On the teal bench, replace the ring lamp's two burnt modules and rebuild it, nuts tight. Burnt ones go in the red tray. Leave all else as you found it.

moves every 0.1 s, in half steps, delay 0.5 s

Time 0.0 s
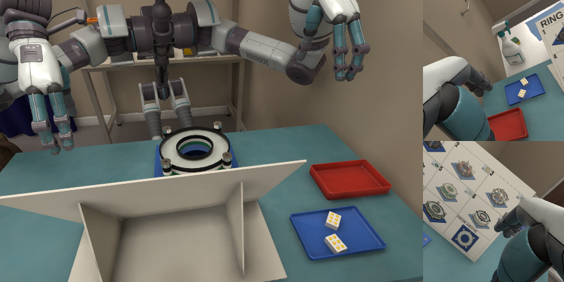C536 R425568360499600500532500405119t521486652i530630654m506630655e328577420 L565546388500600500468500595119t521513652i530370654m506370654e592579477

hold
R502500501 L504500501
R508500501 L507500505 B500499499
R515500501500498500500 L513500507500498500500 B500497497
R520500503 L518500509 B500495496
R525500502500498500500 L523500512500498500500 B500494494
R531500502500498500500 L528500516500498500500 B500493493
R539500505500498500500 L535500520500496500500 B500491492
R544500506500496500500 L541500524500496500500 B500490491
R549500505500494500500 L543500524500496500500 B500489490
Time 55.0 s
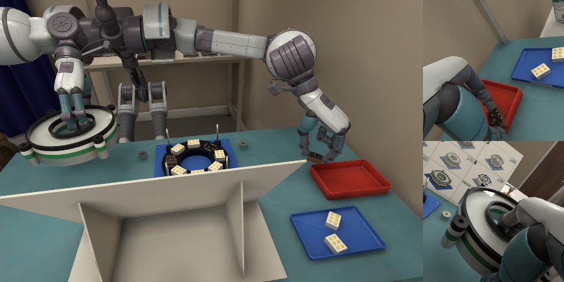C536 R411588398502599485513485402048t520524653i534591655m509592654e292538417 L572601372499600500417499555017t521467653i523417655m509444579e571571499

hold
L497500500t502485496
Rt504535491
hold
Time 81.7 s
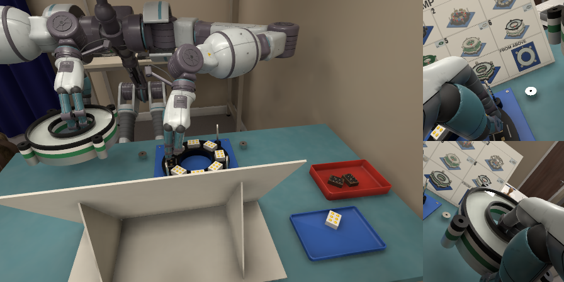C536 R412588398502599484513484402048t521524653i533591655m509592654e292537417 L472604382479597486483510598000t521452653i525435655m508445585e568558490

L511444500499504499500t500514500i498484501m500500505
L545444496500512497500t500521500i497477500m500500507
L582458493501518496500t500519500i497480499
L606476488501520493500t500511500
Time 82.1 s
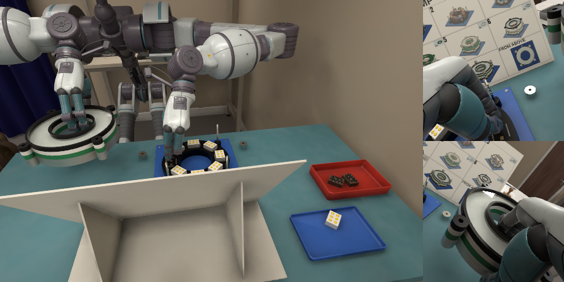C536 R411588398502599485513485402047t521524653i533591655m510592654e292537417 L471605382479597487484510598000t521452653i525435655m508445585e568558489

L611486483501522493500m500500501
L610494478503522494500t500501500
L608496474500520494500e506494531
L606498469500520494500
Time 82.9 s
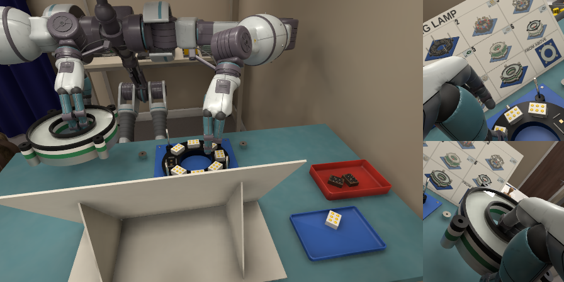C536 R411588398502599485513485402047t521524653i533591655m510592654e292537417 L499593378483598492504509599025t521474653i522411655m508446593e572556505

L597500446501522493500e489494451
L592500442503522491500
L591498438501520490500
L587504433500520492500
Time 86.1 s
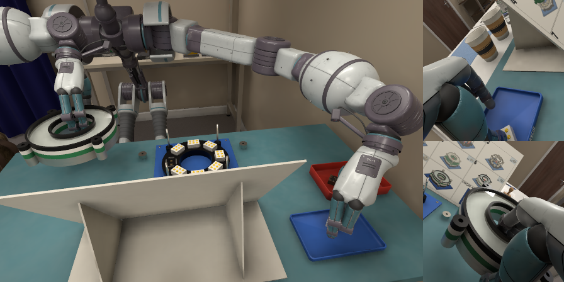C536 R411588398502599485513485402047t521523653i533591655m509591654e292537417 L567612329495600492559510581024t522473653i522411655m509446593e552563458

hold
L513504515510498493500
L525510529520498486500
L522512527514500488500
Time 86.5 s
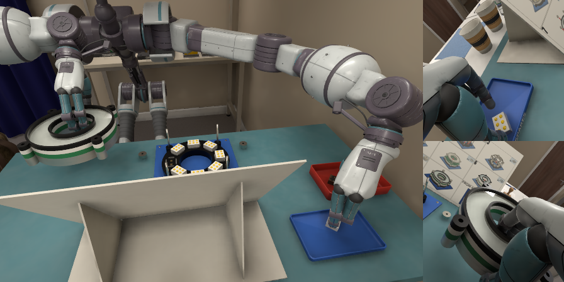C536 R411588398502599485513485402047t521523653i533591655m509591654e292537417 L570611335500600499559501581024t522473653i522411655m509446593e553561460

L513512515
L513514507
L514514500i500501500
L510512496i500501500
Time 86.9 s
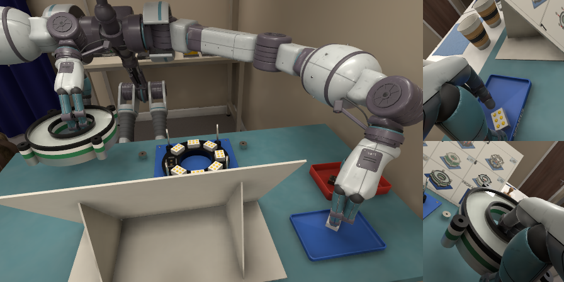C536 R411588398502599485513485402047t521523653i533591655m509591654e292537417 L572612337504600505558494581024t522473653i522411655m509446593e553560459

L507508496
L504498499
L500490497
L481488482490500507500
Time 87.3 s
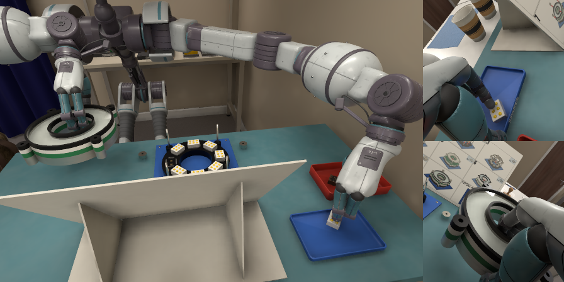C536 R411588399502599485513484402047t521523653i533591655m509591654e292537417 L575612340506600508558490581024t522473653i522411655m509446593e553560459

L464490468482500513500i500499500
L476498476485498510500e507504507
L491500492e506498506
L500500500499500501500
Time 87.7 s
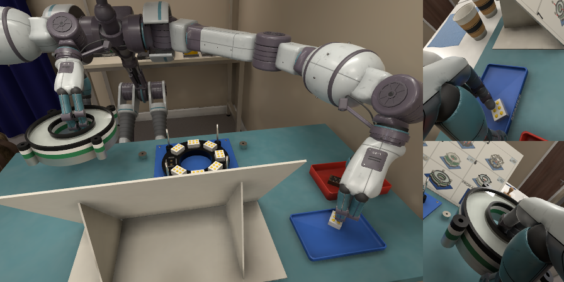C536 R411588398502599485513485402047t521523653i533591655m509591654e292537417 L576612339506599508558490581024t522473653i522412655m509446593e552560458

Rt502534491
hold
L499500499499500501500
L490504490490502507500
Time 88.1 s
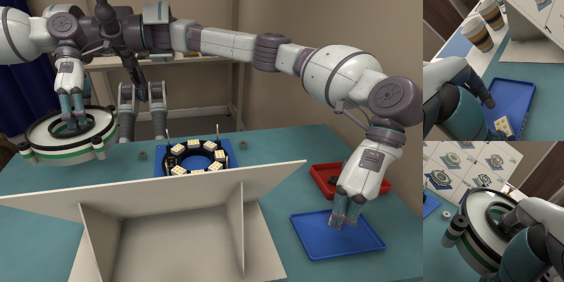C536 R411588398502599485513485402047t521523653i533591655m509591654e292537417 L571611334500600500558500582024t522473653i522411655m509446593e553561458

L483510480482504513500
L487516482485502510500
L493518487493500504500
L497516489
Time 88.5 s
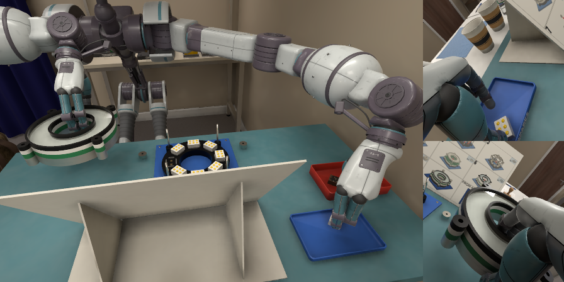C536 R411588398502599485513485402047t521523653i533591655m509592654e292537417 L571611334500600499558501582024t521473653i522410655m509446593e553561458

L500516486
L503516483
L504514484
L503512489
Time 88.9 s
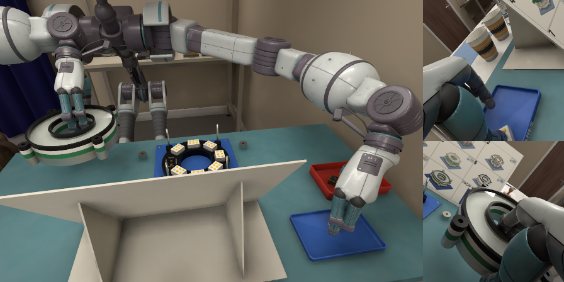C536 R411588398502599485513485402047t521523653i533591655m509592654e292537417 L568612330493599490559512580025t522473653i522410655m509446593e553564459

L504510493
L504500496t498501500
L503492500
L507490513503500497500
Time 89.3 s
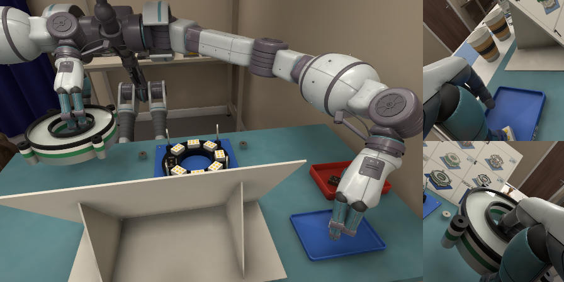C536 R411588399502599485513484402047t521523653i533591655m509592654e292537417 L568612328493599490559512580024t522472653i522410655m509446593e550564455

L515492525510500493500
L516494532511500491500t501500500
L516496529511500491500
L510498518508500494500
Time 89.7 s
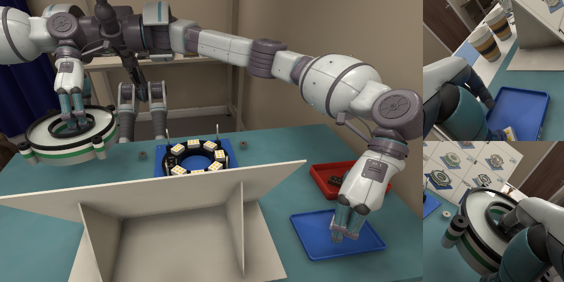C536 R411588398502599485513485402047t521523653i533591655m509592654e292537417 L568612326493599490559512580024t521472653i522410655m509446593e548564453

hold
hold
hold
hold
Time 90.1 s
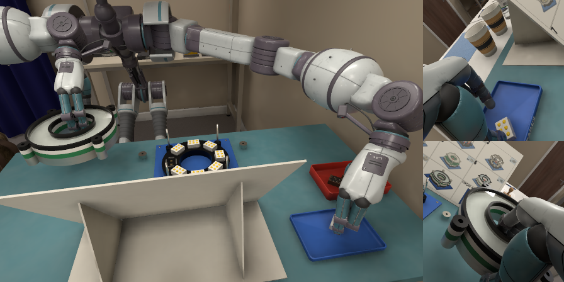C536 R411588398502599485513485402047t521523653i533591655m509592654e292537417 L571611331497600496559505581024t521473653i522410655m509446593e550562455

hold
L497514503
L494528503
L497530503
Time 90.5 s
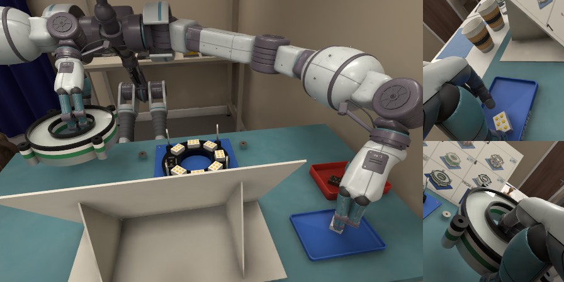C536 R411588398502599485513485402047t521523653i533591655m509592654e292537417 L572611333500600499559501581024t522473653i522410655m509446593e551561456

L500522503t500499500i500501500e503502500
L501512501t500495500i500504500
L500504500
Li500504500
Lt500496500i501504500
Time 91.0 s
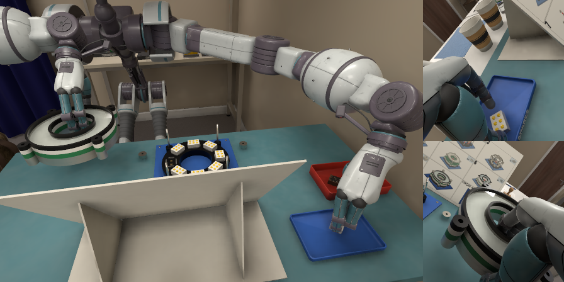C536 R411588398502599485513485402047t521523653i533591655m509592654e292537417 L571614333500600499559501581024t522473653i522410655m509446593e551563456

Lt500501500i500501500
Lt500495499i501505499m500500499
Lt500490498i501511498m500501496
Lt501486497i502514497
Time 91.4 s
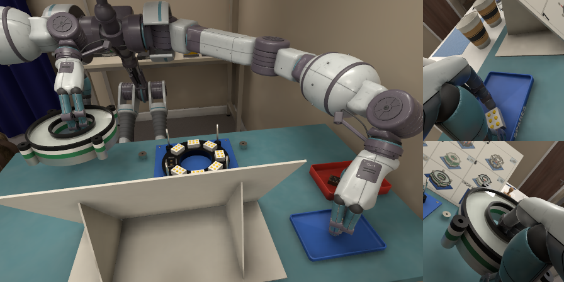C536 R411588398502599485513485402047t521523653i533591655m509592654e292537417 L571617333500600499559501581020t522469653i522413655m509446593e551563457

Ri499482495 Lm500500496
Lt502486497i502514497m500500496
L501496501m500500496
L500474503500498500500m500500496
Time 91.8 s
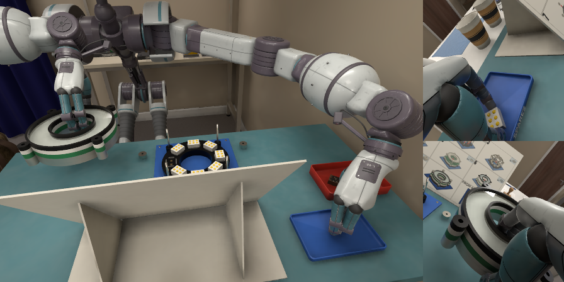C536 R411588398502599485513485402047t521523653i533591655m509592654e292537417 L571617333500600499559501581018t522468653i523415655m509446592e551563457

L499448504500496503500m500500496
L490422516499490504500
L479408527499484504500m500500496
L465414547497482506500e551472585
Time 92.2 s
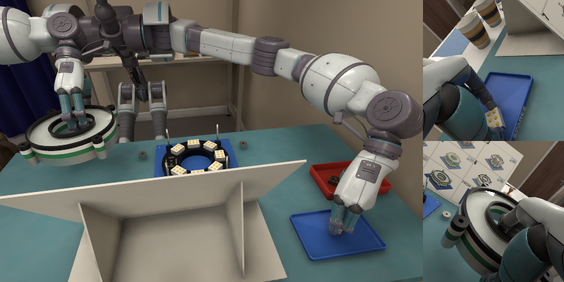C536 R411588398502599485513485402047t521523653i533591654m509592654e292537417 L571617333500600499559501581016t521467653i523416655m509446587e551563457

L452432562497484506500e553478601
L440454573499484507500m500498498e550484604
L432472576500482508500
L426484576499482507500
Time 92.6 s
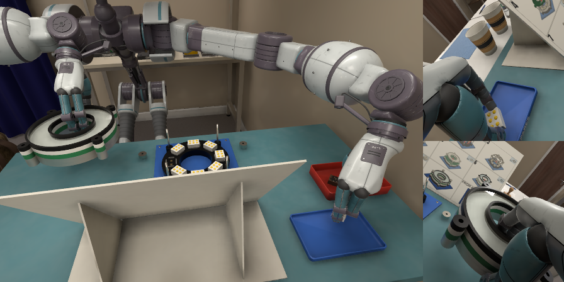C536 R411588398502599485513485402047t521524653i533591654m509592654e292537417 L570605335498600499555502584016t522467653i523416655m509446582e554560460

L421492573497484509500
L416498569499484510500
L413500564500484508500
L410500558499484507500
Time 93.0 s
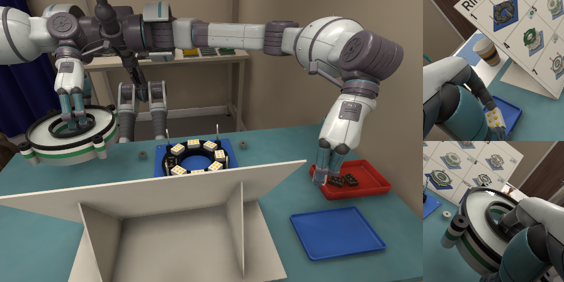C536 R411588398502599485513485402047t521523653i533591654m509592654e292537417 L559592349495600497543505590016t522467653i523416655m509445579e565555480

L408500552499484507500
L405500550500482508500
L402500544500482508500
L400500537499484507500e503494508
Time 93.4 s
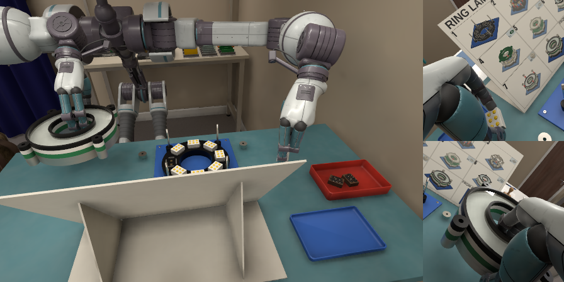C536 R411588398502599485513485402047t521523653i533591654m509592654e292537417 L544590362491599495532508595017t522467653i523416655m509444578e571555500

L399500533499484507500e499492496
L397500526499484507500
L396506522499484507500
L396512516500484506500
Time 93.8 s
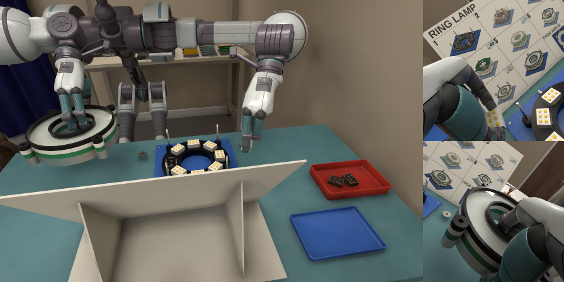C536 R411588398502599485513485402047t521523653i533591654m509592654e292537417 L521590375487599492516510598017t522467653i523416655m509444578e573556510

L398520513500484506500
L404536507499482507500e485500435
L415550504497482506500
L443558504499488504500
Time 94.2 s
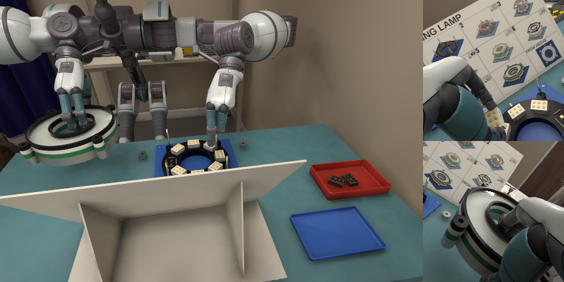C536 R411588398502599485513485402047t521523653i533591654m509592654e292537417 L498590382484598489504512599017t522467653i523416655m509444578e573555510

L473558502500492503500
L492542503
L499522501
L501508501
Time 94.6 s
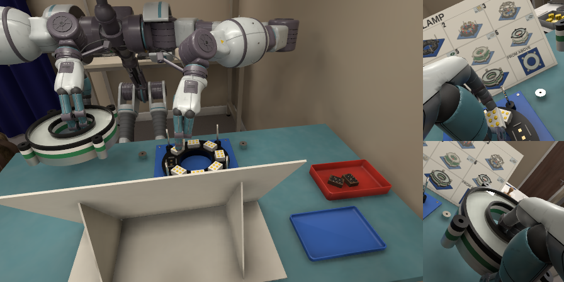C536 R411588398502599485513485402047t521523653i533591654m509592654e292537417 L477597384481597486490512599017t522467653i523416655m509444578e571556498

hold
L500500500500498500500t503485497
hold
hold
